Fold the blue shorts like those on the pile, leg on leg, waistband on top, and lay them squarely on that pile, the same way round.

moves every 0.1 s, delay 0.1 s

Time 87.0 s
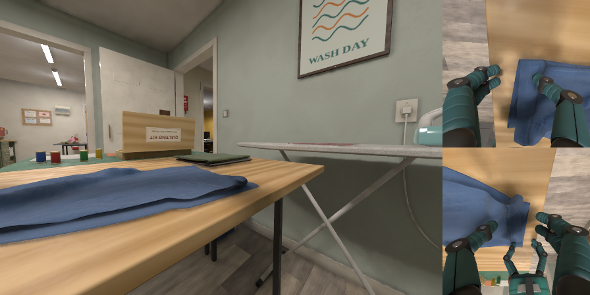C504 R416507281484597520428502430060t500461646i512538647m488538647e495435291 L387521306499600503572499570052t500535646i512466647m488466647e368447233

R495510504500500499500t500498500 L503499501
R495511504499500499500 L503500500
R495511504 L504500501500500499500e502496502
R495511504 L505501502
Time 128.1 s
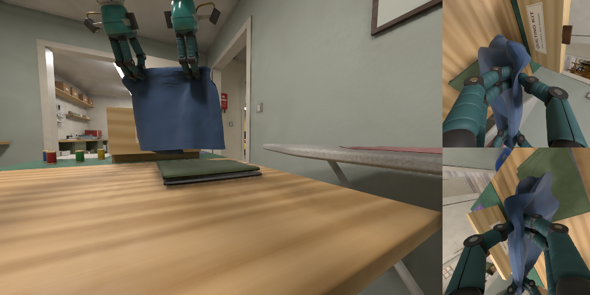C504 R481453361503580560496560420003t500490643i512510645m488510645e551421311 L440454364503579561504439579003t500509643i512489645m488490644e402423265

R510502535503487500500 L510502517502487500500
R509502533503487500500 L509502516502488500500
R508501531502488500500 L509502515502488500500
R508503529502489500500 L509502514502489500500
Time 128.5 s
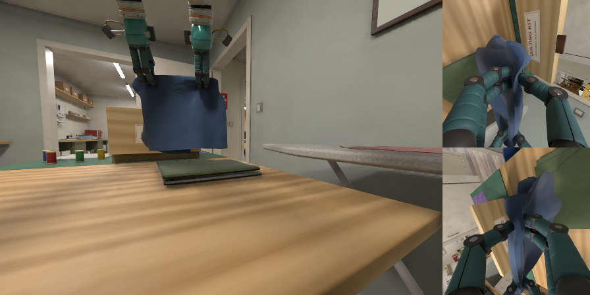C504 R485454376492578562511562423003t500490643i512511645m488510645e558426315 L444455371491578562489437577002t500509643i512489645m488490644e412422271

R507503528502490501500 L509503513502490500500
R506503526502491501500 L508503512502490500500
R505502523502492501500 L508502511502491501500
R505502521502492500500 L507502510502492501500
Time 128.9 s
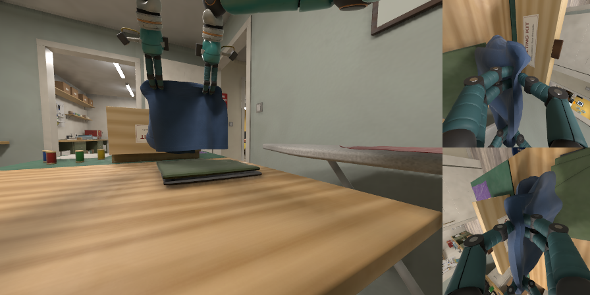C504 R487455388482576562521565427003t500490643i512511645m488510645e561431317 L448456377482576562479435573002t500509643i512489645m488490644e422423275

R505502519502493500500 L507502510501493500500
R504501517502493501500 L506502509501494500500
R503501515501494501500 L505502507501495500500
R503501513501495500500 L505501506501495500500
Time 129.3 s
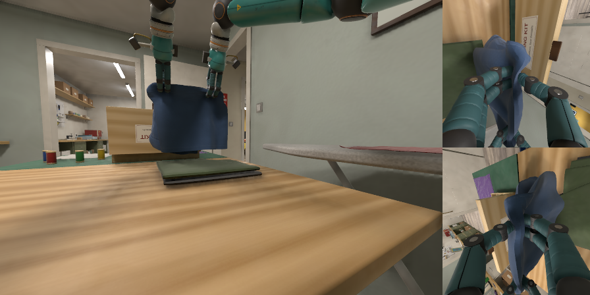C504 R488456396475575561528566430003t500490643i512511645m488510645e562434319 L450457381476575561472434570002t500509643i512489645m488490644e430425279

R502501511501496500500 L504501505501495500500
R502501509501497500500m500481491 L503501504501496500500
R501501507501497500500 L502501504501497500500
R501500505 L502500503
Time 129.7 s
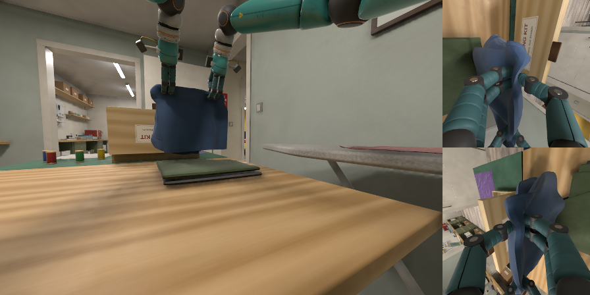C504 R489456400472574561532567433003t500490643i512511645m488510645e561436320 L452458383472574561468433567002t500509643i512489645m488490644e436427281

R501500503
hold
hold
hold
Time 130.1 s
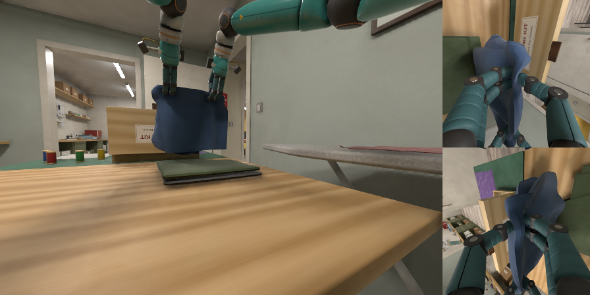C504 R489457401472574561532567433003t500490643i512511645m488510645e561436320 L452458383472574561468433567002t500509643i512489645m488490644e436428281

hold
hold
L500499500500499500500
hold
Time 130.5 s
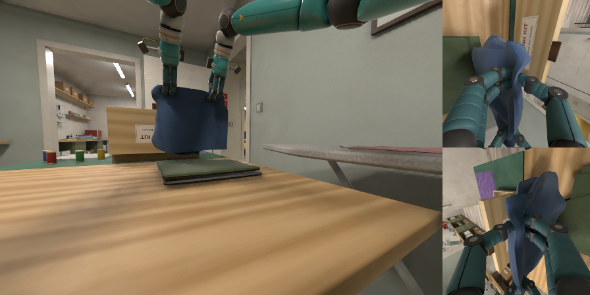C504 R489457401472574561532567433003t500490643i512511645m488510645e561436320 L452458383472574560468433567002t500509643i512489645m488490644e437428281

hold
hold
L499500499
hold
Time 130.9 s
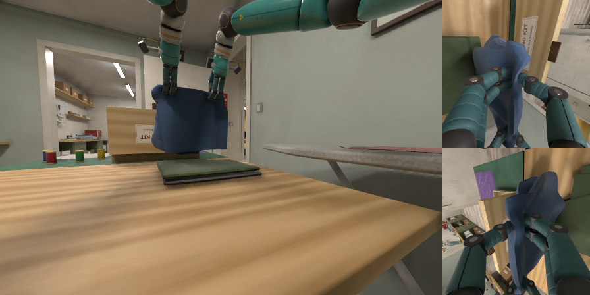C504 R489457401472574561532567433003t500490643i512511645m488510645e561436320 L452458383471574560468433567002t500509643i512489645m488490644e437428281

hold
hold
hold
hold
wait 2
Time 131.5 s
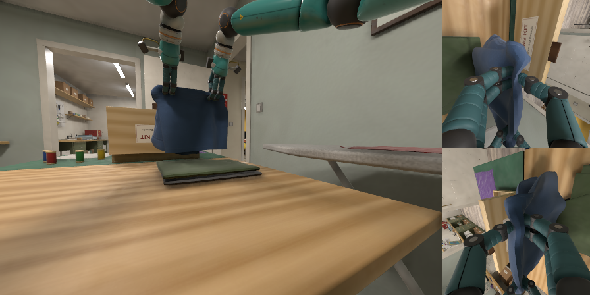C504 R489457401472574561532567433003t500490643i512511645m488510645e561436320 L452458383471574560468433567002t500509643i512489645m488490644e437428281

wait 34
R500501500 L500501500
R500503501 L500503501
R500505501 L499505501
R500506501 L499506501
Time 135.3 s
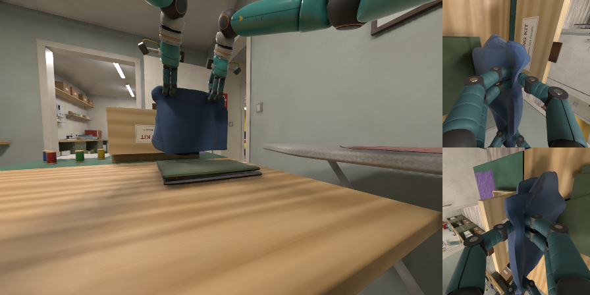C504 R489458401472574561532567433003t500490643i512511645m488510645e561437320 L452459383471574560468433567002t500509643i512489645m488490644e436428282

R500508501499499500500 L499507501500500500500
R500510501 L500509500499500500500
R501511499499500500500 L501512498
R503512495 L502513496499500499500
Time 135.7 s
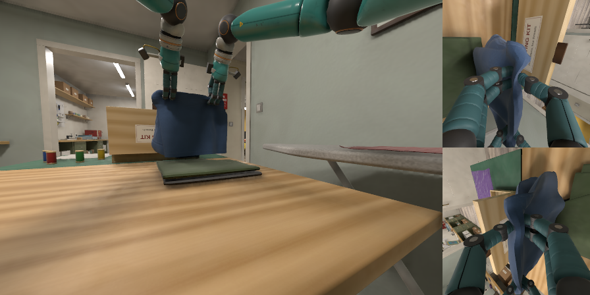C504 R489462401471575559532566432003t500490643i512511645m488510645e562439321 L452464383471575560468434568002t500509643i512489645m488490644e435429282

R504513491499500499500 L503513492
R506513489 L505513489
R506512488499500499500e514499497 L506511488499500499500
R507511487 L507510487
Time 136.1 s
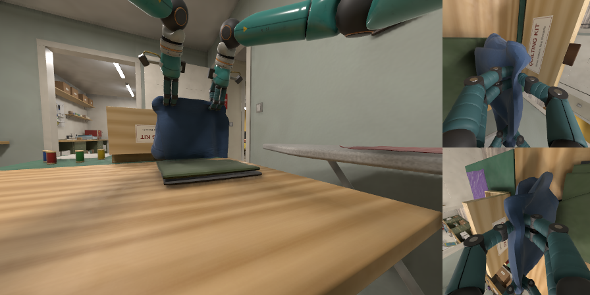C504 R491468397472576559533565431003t500490643i512511645m488510645e567439321 L454470379472576559467435568002t500509643i512489645m488490644e431428281

R507510487499500500500 L507510487499500500500
R507511487 L507510487499500500500e496494495
R507510488498500499500 L506510487499500499500e496494496
R506511488 L506511487498500499500e496496497
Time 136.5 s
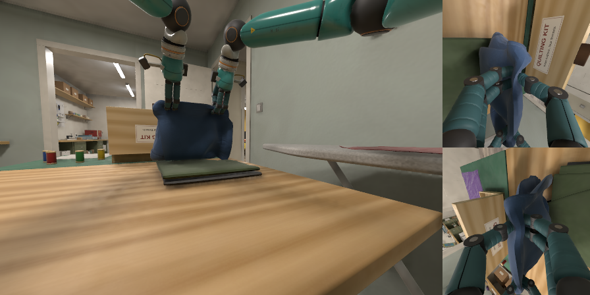C504 R494473391473577557533564430003t500490643i512511645m488510645e573440319 L457474374473577558467436569002t500509643i512489645m488490644e429426279

R506512488 L505513489
R506514489499499499500 L505514490499500499500
R506514490 L506514490499500499500i500519491
R505514490498500500500 L505514490
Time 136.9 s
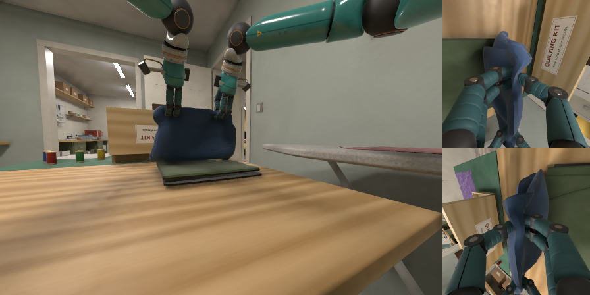C504 R497479386473578556534562430003t500490643i512511645m488510645e578441318 L459480369473578556466438571002t500509643i512489645m488490644e428426279

R505514490 L505514490499500499500
R505514491499500499500 L505515490
R505515491499500499500 L505515491499500499500
R504515491 L504515491498500500500
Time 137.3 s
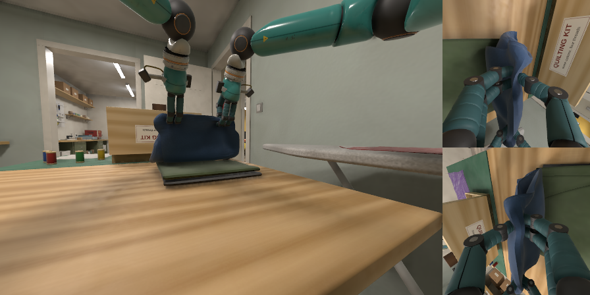C504 R499485382474579555534561428003t500490643i512511645m488510645e582443318 L462487365474579555466439571002t500509643i512489645m488490644e426426279

R504514492499500499500 L504514492
R504512492 L504512493499500499500
R504511493499500500500 L504510493
R503509494499499500500 L503509494
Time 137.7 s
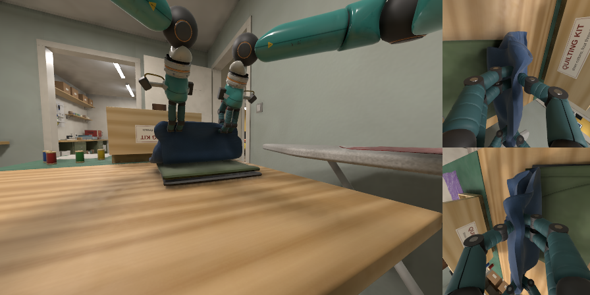C504 R500491379475580554534560427003t500490643i512511645m488510645e584445317 L463492361475580554465440572002t500509643i512489645m488490644e426427279

R502507496 L502508496499500500500
R502506497 L502506497
R502505497499500500500t500522488 L501504497
R501503498 L501503498
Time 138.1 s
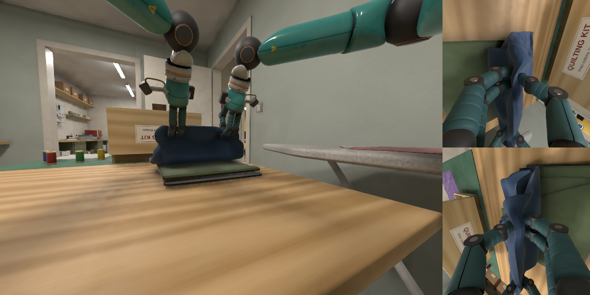C504 R501494377474581553535559427003t500491643i512511645m488510645e585446317 L464495359475581553466441573002t500509643i512489645m488490644e426427279

R500501499 L500502499
hold
Ri500481492
R500500500
Ri500481491
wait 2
R501501499 L501501499
R502503498501500500500 L501502498
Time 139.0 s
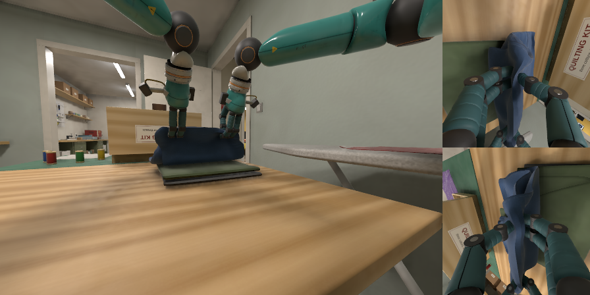C504 R501494377474581553535559427003t500491643i512510645m488510645e586446317 L464496359475581553465441573002t500509643i512489645m488490644e426428280

R502504496 L502504496501500500500
R503505495501500500500 L503505495
R504507494502500501500e507499496 L504507494502500501500e505497499
R505509493502500501500 L505509493503500501500e506496499
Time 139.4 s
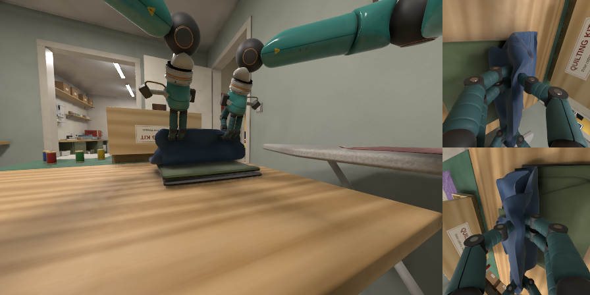C504 R502496375474580554535560428003t500491643i512510645m488510645e588446316 L465498358475580554466440572002t500509643i512489645m488490644e427427279

R506509491502500501500 L506510491503500501500e506499501
R506511490502500501500 L506511490502499501500e501504503
R507512489503500501500 L507512489502500501500e498509505
R507511489503500502500 L507511490503500501500e500507504
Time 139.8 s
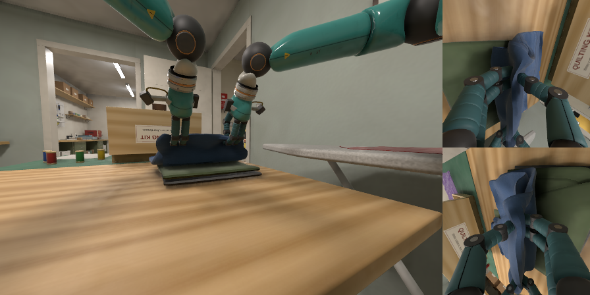C504 R505501371473577557533563430003t500491643i512510645m488510645e592448314 L468502354473577557467437570002t500509643i512489645m488490644e427428280

R507511489503500502500 L507511489503500501500
R507511489 L508510489502500501500
R508510489502500501500 L507510489502500501500
R508510489503500501500 L507511489503500502500
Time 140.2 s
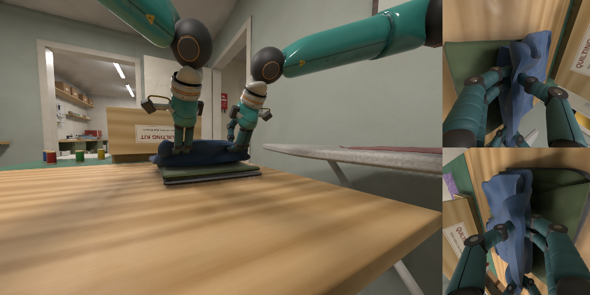C504 R508506366471574561532567433003t500490643i512510645m488510645e597450312 L471507348471574561468433567002t500509643i512489645m488490644e429429281

R508509488503500501500 L508510488503499502500
R508509488503500501500 L508509488503500501500
R508508487503500501500 L507508487503500501500
R507507487502500501500 L507507487502500501500
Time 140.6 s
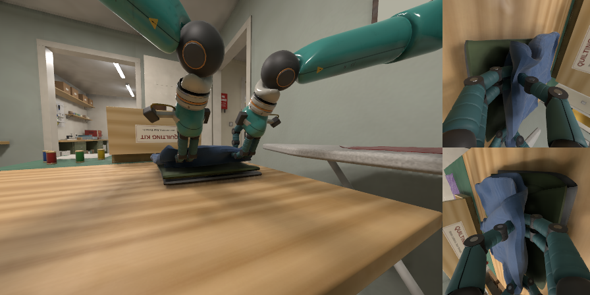C504 R511509361470571564530571436003t500490643i512510645m488510645e601452310 L474511344470571564469429564002t500509643i512489645m488490644e433430282

R507505488502500501500 L507505488502500501500
R506504489502500501500 L506504489502500501500
R505503491502500501500 L504504491502500501500
R504502492 L504503492
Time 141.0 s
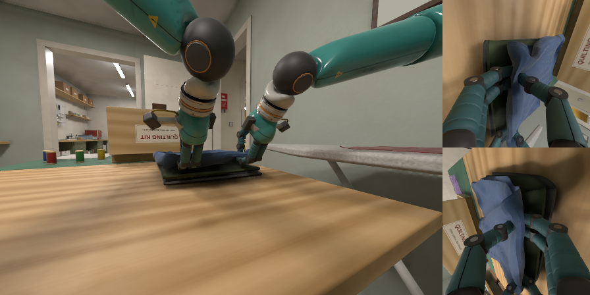C504 R514511356469568566529573438003t500490643i512510645m488510645e604453308 L477513339469568566471427561002t500509643i512489645m488490644e436430283

R502502494501499500500 L503502494e500506503
R502501496 L502501496501499500500e497508504
R501501498500500500500 Le498506503
hold
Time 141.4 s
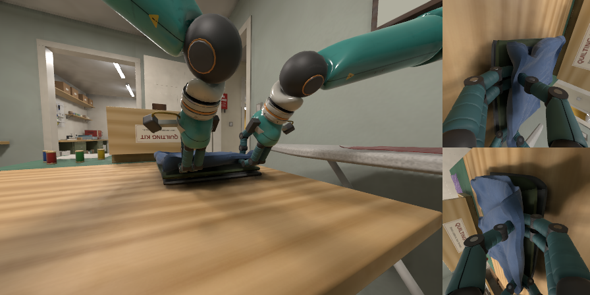C504 R515512354468567567529574440003t500490643i512510645m488510645e606454307 L478514337468567567471426560002t500509643i512489645m488490644e436432284

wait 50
Rm500481491 Lt500479488i500518492m500517493
Rt500514493i500488495m500488495 Lt500487493i500511495m500510496
Rt500500499i500500499m500500499 Lt500501500i500500499m500499501
Rt500491502i500508501m500508501 Lt500510503i500493502m500492502
Rt500490502i500509501m500509501 Lt500511503i500492502m500491502
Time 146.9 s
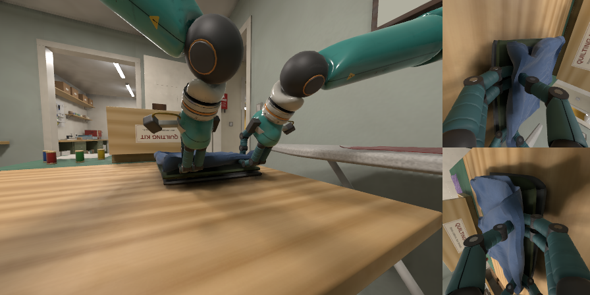C504 R515512354468567567529574439007t500488643i512512645m488512645e605454307 L478514337468567567471426560007t500512644i512488645m488488645e436432284

Rt500490503i500508502m500508502 Lt500510503i500492502m500491502
Rt500495502i500504501m500504501 Lt500505501i500496501m500496501
Rt500499500i500501500m500501500 Lt500501500i500499500m500499500
Rt500498500i500502500m500502500 Lt500502500i500498500m500499500
hold
L500499499t500501500
R500500499
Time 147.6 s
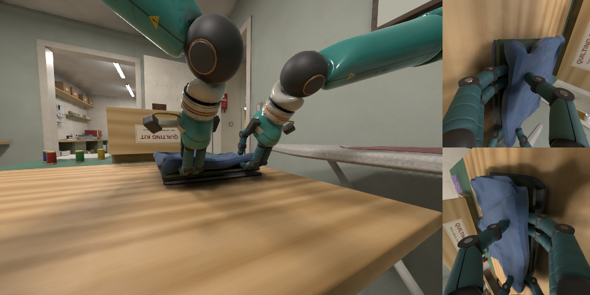C504 R515512354468567567529574439026t500478646i512521647m488521647e605454307 L478513336468567567471426560026t500522646i512479647m488480647e436432284

Rt500497500i500503500m500503500 L500500500t500503500i500497500m500497500
L500500500
R501499500m500502500
hold
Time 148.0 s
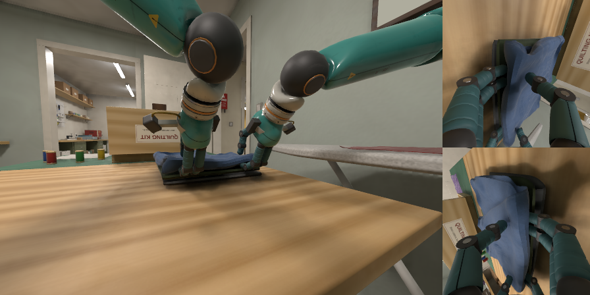C504 R515512354468567567529574439031t500476646i512523647m488523647e606454307 L478513336468567567471426560030t500524646i512477647m488477647e436432284

Rt500497500i500503500m500503500 Lt500503500i500497500m500497500
hold
L501499499
hold
R500500499t500497500i500503500m500503500 Lt500503500i500497500m500497500
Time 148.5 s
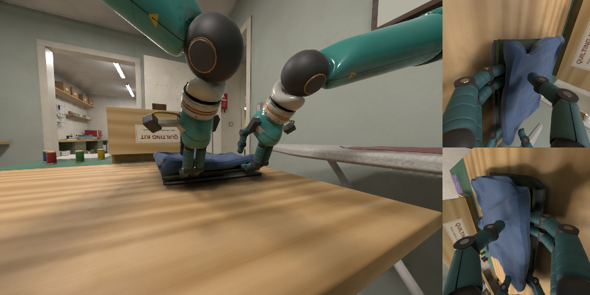C504 R515512354468567567529574439037t500473646i512526647m488526647e606454307 L478513336468567567471426560036t500527646i512474647m488474647e436432284

Lt500502499
R500499500
hold
Rt500497500i500503500m500503500 Lt500503500i500497499m500497499
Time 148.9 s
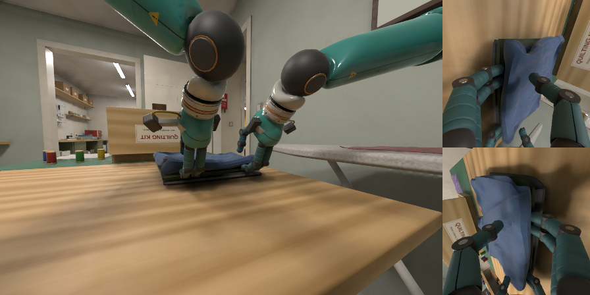C504 R515511353468567567529574439042t500470646i512529647m488529647e606453306 L478513336468567567471426560040t500529645i512472647m488472647e436432284

R500500499
L500499499i500497500
hold
R501500500t500497500i500503500m500503500 Lt500503500i500496500m500497500
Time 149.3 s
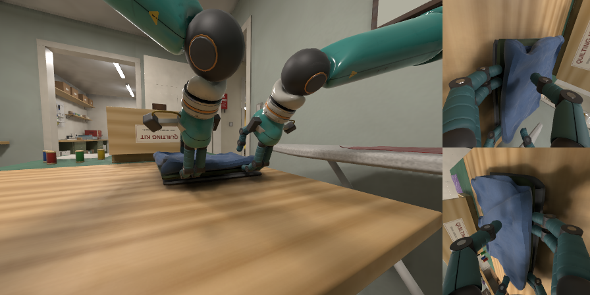C504 R515511353468567567529574439047t500467646i512531647m488531647e606453306 L478513336468567567471426560046t500532645i512469647m488469646e436432284

Li500497500
R500499499
hold
Rt500497500i500503500m500503500 Lt500503500i500497500m500496500
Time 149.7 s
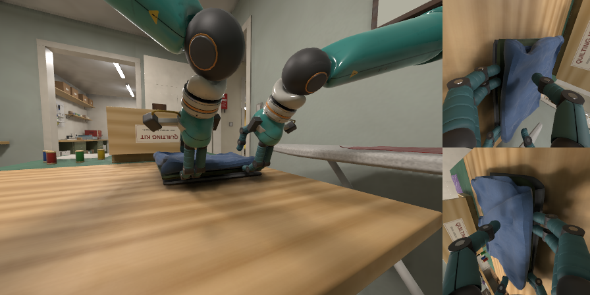C504 R515511353468567567529574439052t500465646i512534647m488534647e606453306 L478513336468567567471426560051t500534645i512466647m488467646e436432284

Lt500503500
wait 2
Rt500497500i500503500m500503500 Lt500503500i500497500m500497500
L501499499t500503500i500497500
hold
